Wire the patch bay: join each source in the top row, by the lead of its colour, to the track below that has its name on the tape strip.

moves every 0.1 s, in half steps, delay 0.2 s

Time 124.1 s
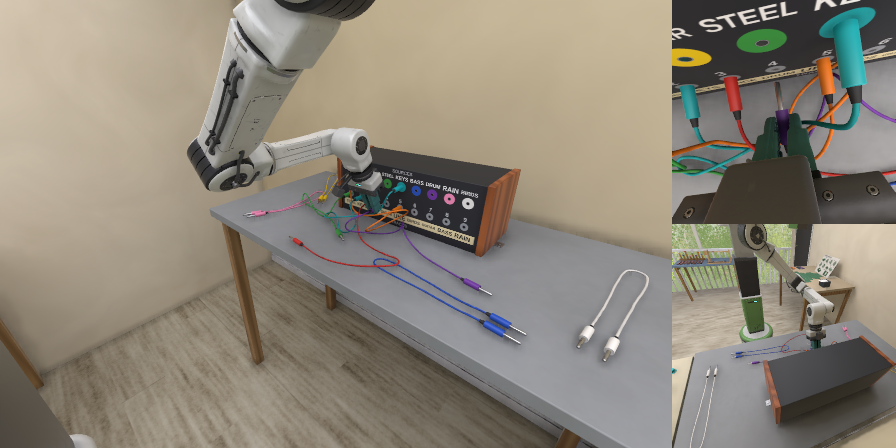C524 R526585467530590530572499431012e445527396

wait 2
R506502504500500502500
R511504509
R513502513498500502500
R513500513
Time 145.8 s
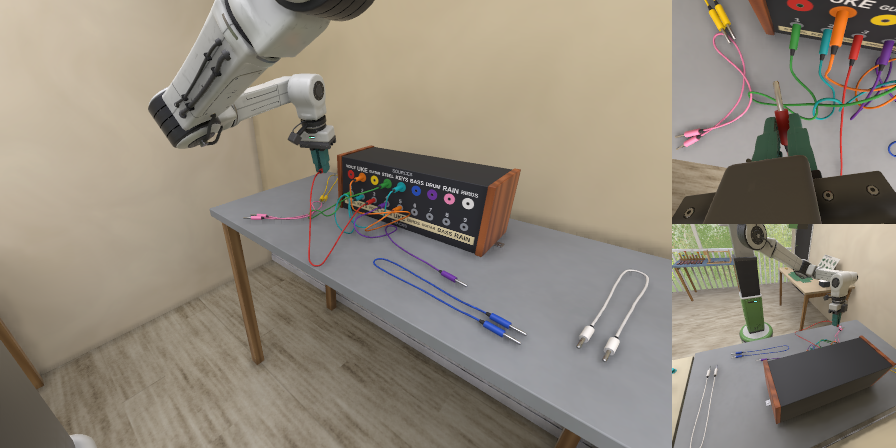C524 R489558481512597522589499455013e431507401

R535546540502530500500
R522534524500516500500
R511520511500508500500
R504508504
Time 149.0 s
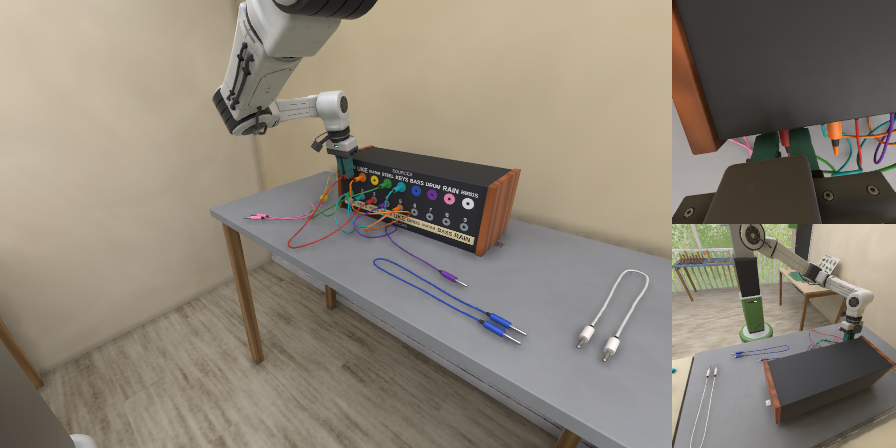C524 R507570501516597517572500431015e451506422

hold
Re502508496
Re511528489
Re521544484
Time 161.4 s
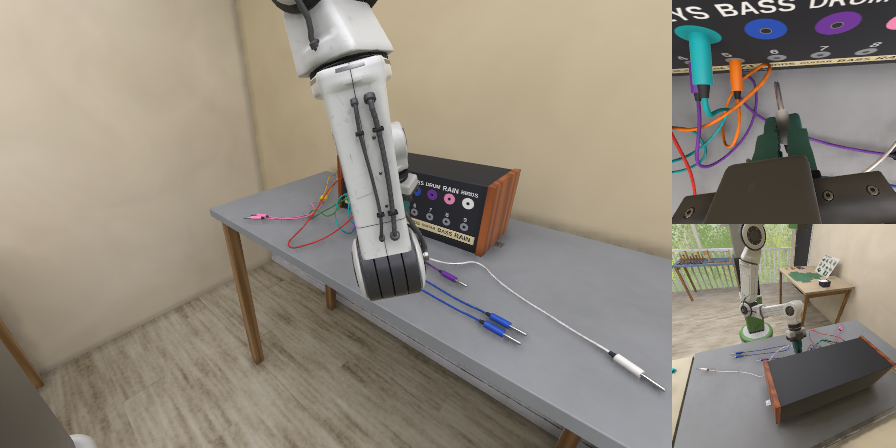C524 R542582447525591532578500437012e517553347

R506508504500504500500
hold
hold
R508500503
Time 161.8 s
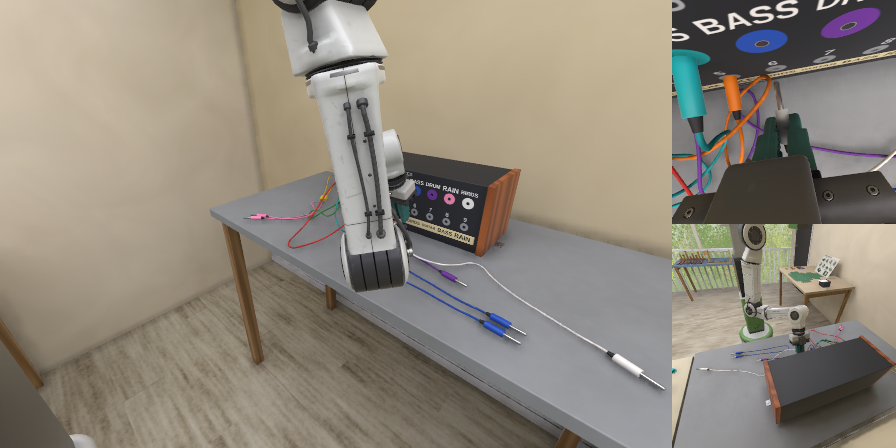C524 R544585450528591530572500431012e513555353

R515500509
R515498513
R513498513
R513500511
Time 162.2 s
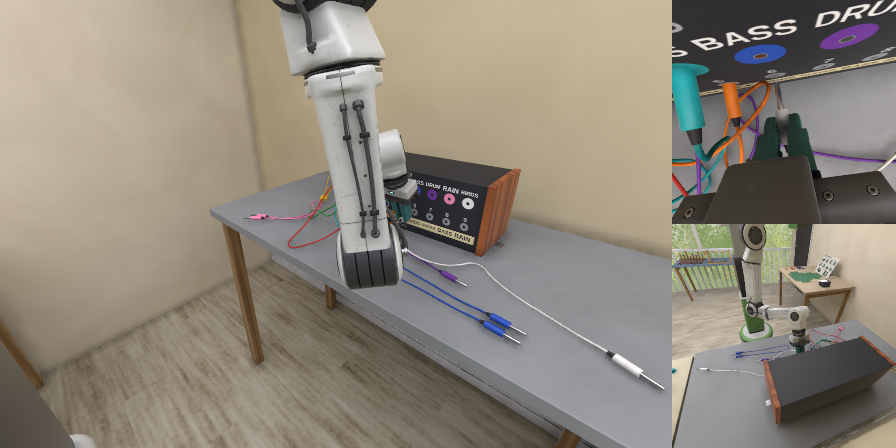C524 R546586451528591529572500431012e511555355

R513500511
R515498513
R515498515
R519500519
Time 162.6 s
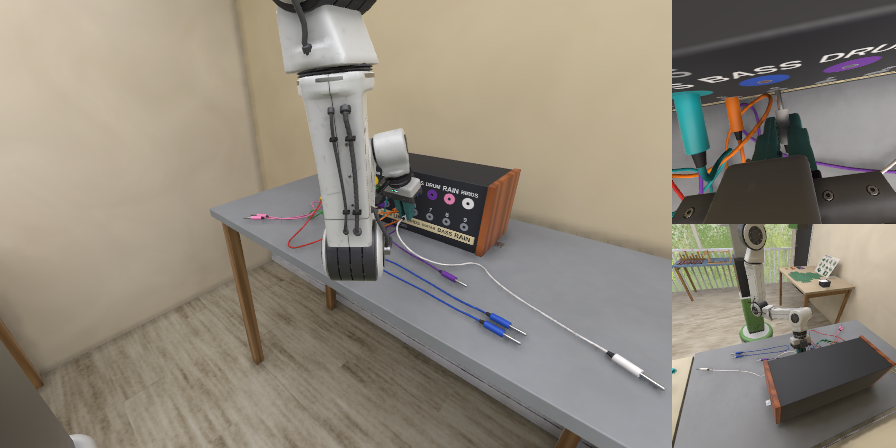C524 R548585454528591529573500431013e506555360

R522500521
R524500522
R524500522
R521498519
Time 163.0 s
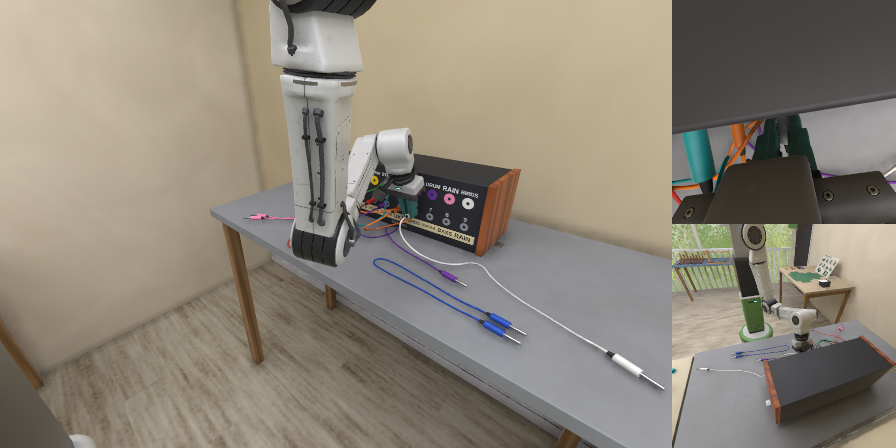C524 R551585457527592529572500431013e493554371

R517498515
R509500507
R504498500
R504498500
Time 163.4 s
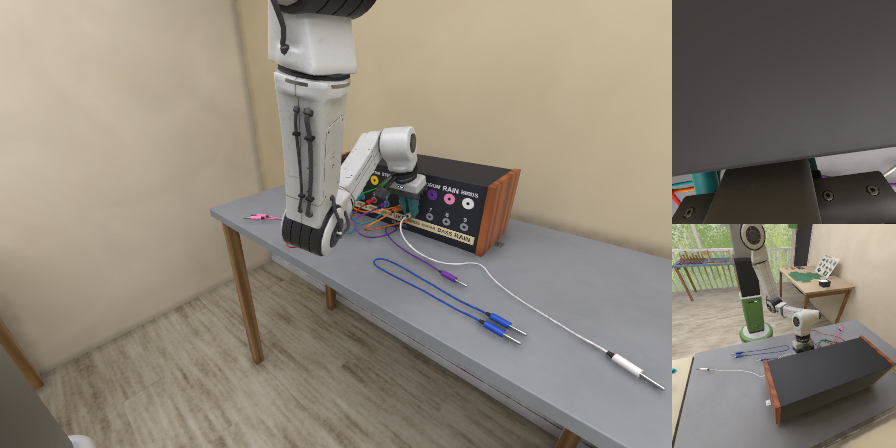C524 R552586458526593527573500431013e488552378

R504498500
hold
hold
R504498500502502498517
hold
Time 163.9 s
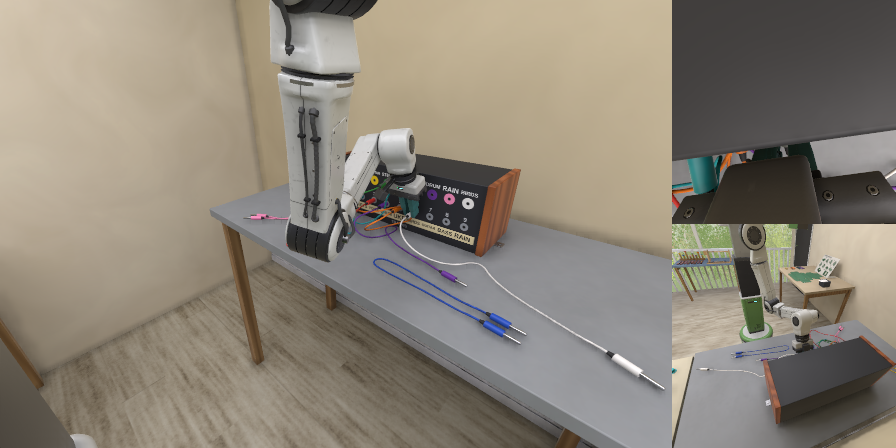C524 R552586458527592529573500431013e490553374

hold
hold
hold
hold
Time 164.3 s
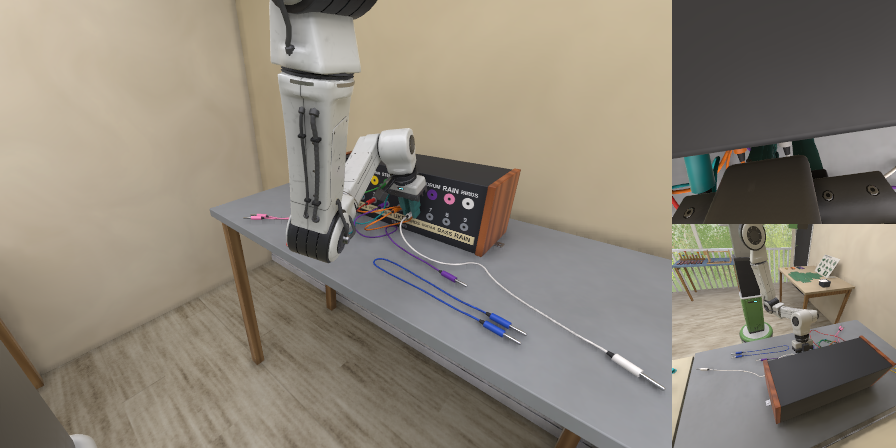C524 R552586458528592529572500431024e490553374

hold
Re477494516
Re458488529
R500498504e450484536
Re449480538
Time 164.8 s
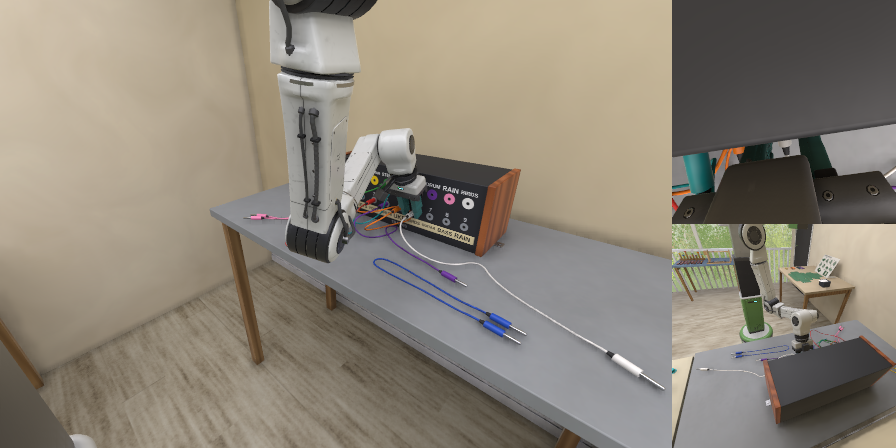C524 R552586458528592529572500431029e489553374

Re447476542
Re449474544
Re451470546
Re453466547
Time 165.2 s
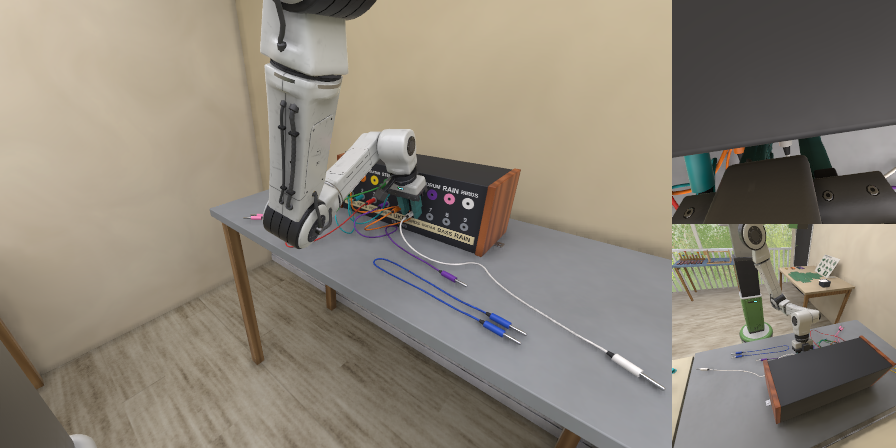C524 R552586458528592529572500431029e478549382

R500492500e461472539
R500484494502502498500e475484520
R499470482500508498500e482492503
R496456468500516500500
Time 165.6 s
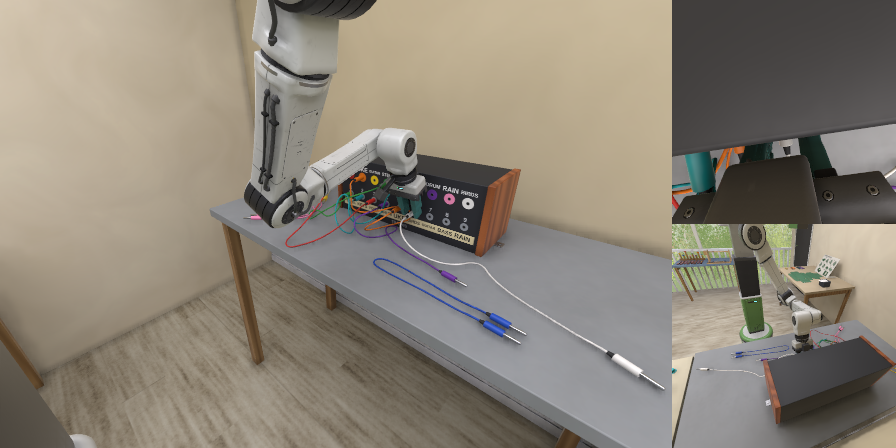C524 R552585458528592529573500431030e469543391

R491444457500524500500
R490440445500530500500
R488440439500536498500
R481440437500540498500
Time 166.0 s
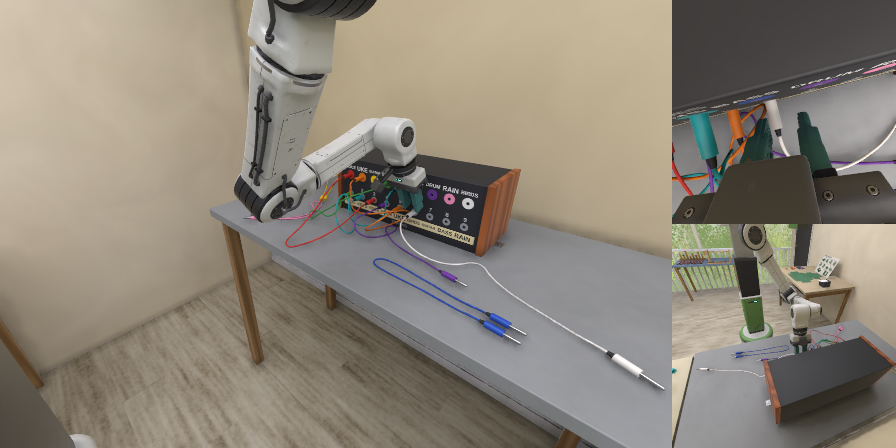C524 R551578453530591527567500426030e464541392

R472442440500540500500
R462446445500540500500
R452446451500542498500
R445446458500540498500
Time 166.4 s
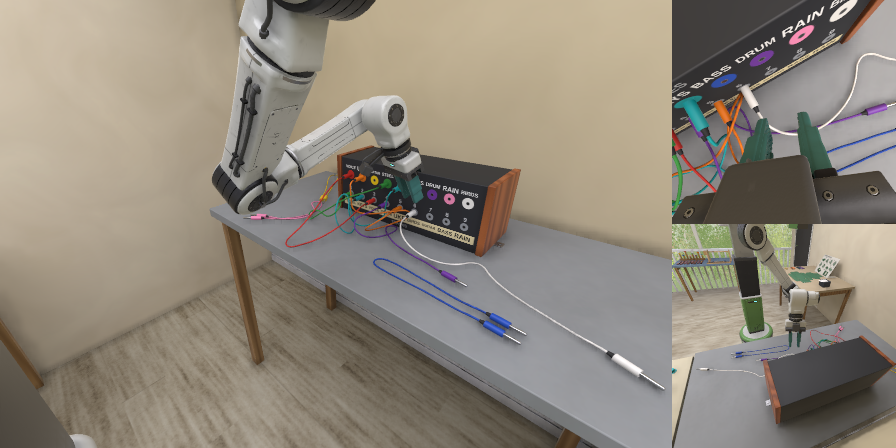C524 R547564439538591518542500409030e454536392

R445450462500536500500e449466486
R448456468500532500500e459474481
R456464475500524500500e467480484
R469476484498514500500
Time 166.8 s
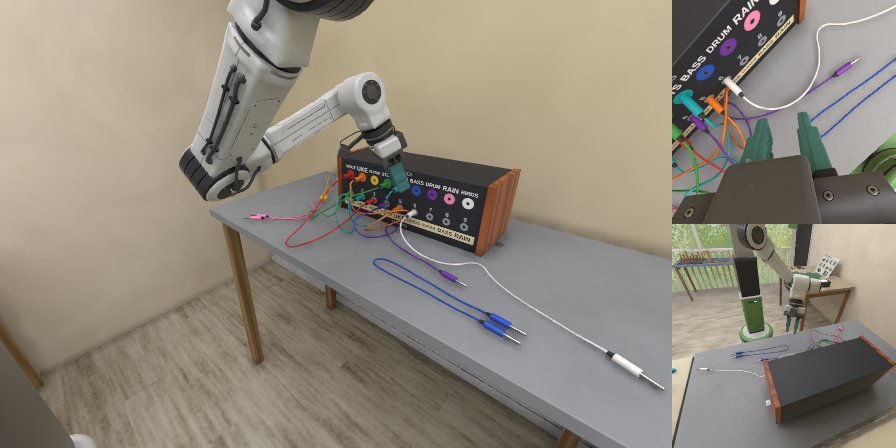C524 R536554429542591507516500401030e442528390

R483486491
R494494496500502500500
R498498498
hold
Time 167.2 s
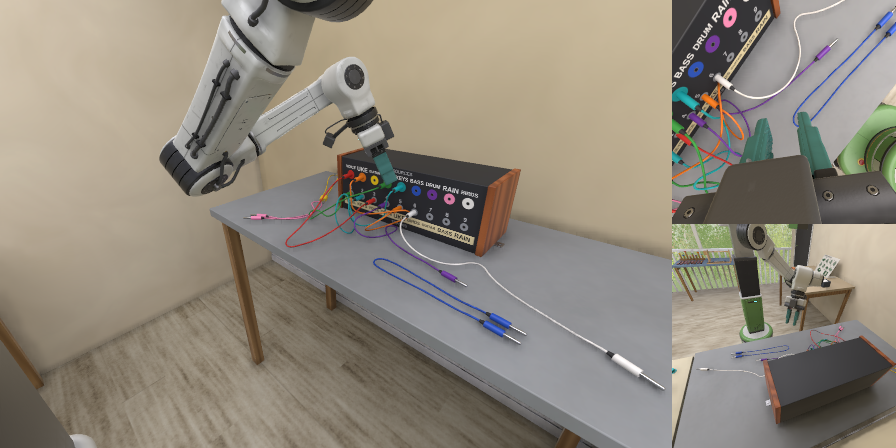C524 R529548426542591502504500400030e437525387

hold
hold
B501504500
B502510500
B503518500
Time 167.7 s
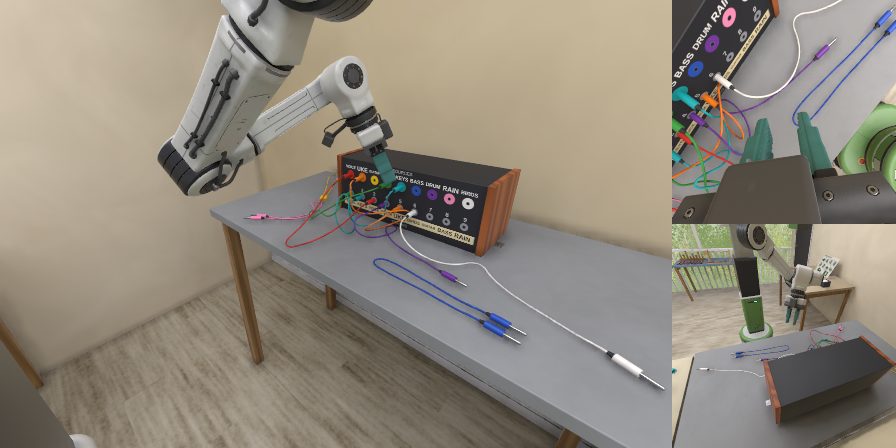C524 R529548425542591502503500400030e437525387

B504525500
B505531500
B506537500
B507543501
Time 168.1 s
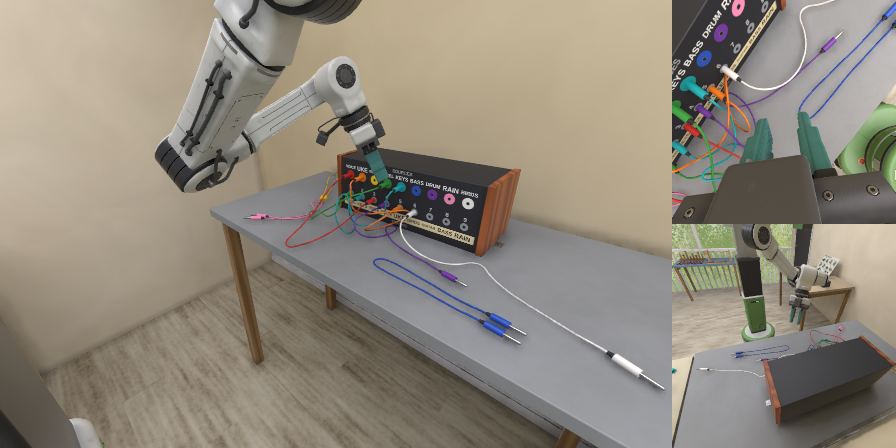C524 R525548430542591502504500400030e432525393

B507548501
B508552500
B509555500
B509557501
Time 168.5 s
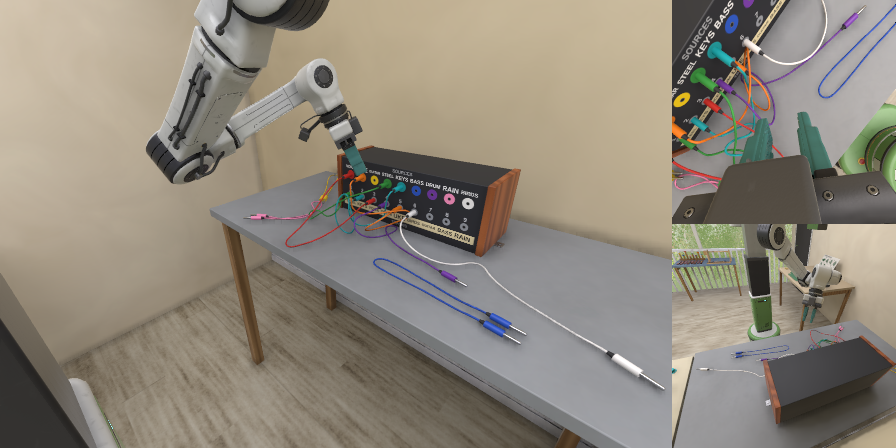C524 R512548445542591502504500400030e420525407

B509559501
B509559500
B510558500
B509556500
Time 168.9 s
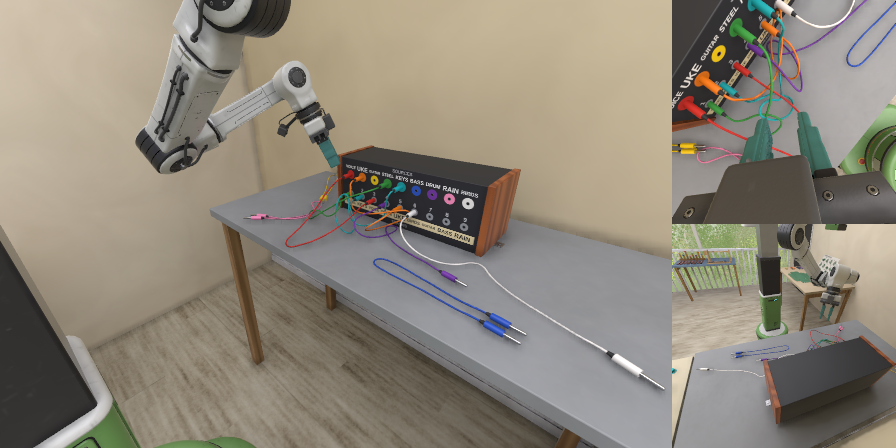C524 R497548462542591502504500400030e403525426

B508553501
B508550501
B508546500
B507541500
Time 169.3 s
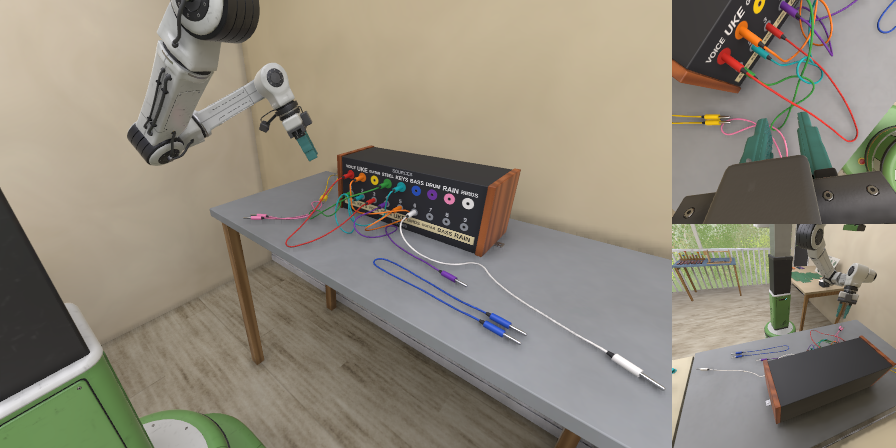C524 R481548482542591502504500400030e387525445

B505535500
B504528500
B504521500
B503514501
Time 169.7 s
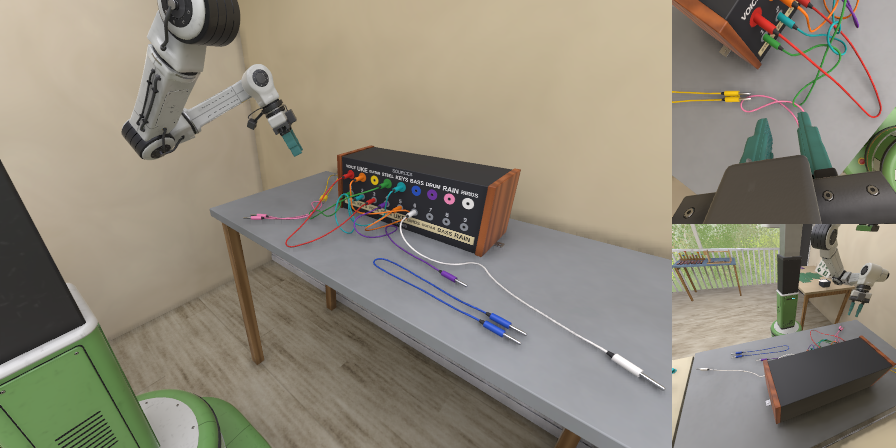C524 R467548498542591502504500400030e375525459

B501507500
hold
hold
hold
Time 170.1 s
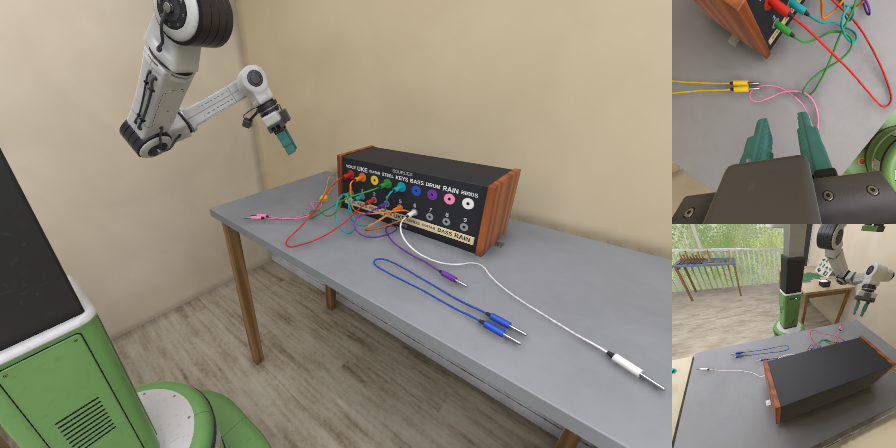C524 R462548503542591502504500400030e370525464

R504506506500502500500
R511514511500506500500
R520524521500516502500
R524532528500530504500
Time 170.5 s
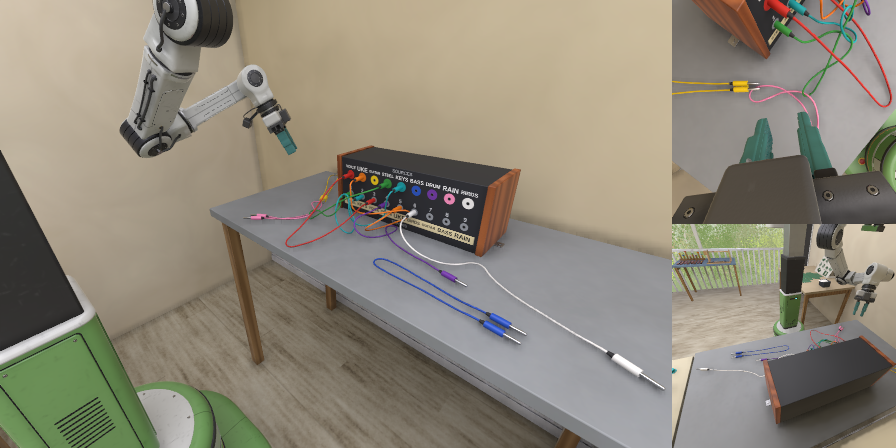C524 R463548503542591502503500400030e371525464

R531540534501546508500
R531546536503558510500
R531546536505564510500
R529544536505568508500
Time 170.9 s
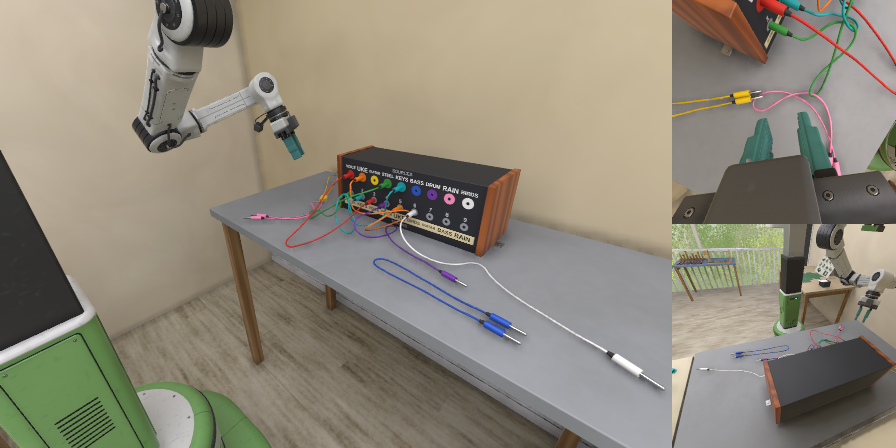C524 R468555509539592493483500402030e375523474

R529544538507568508500e561486566
R529546540509568507500e568498555
R529548536509570507500e566492553
R527548538508570505500e564484554
